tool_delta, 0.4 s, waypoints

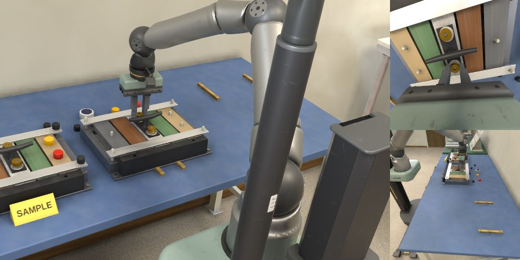R -78 732 1259, 0 100 1, -91 1 -42, 21. Base. Camera 1592, 6 52 85, 99 -11 0

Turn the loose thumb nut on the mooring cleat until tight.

R500500500500500567489 B500499500
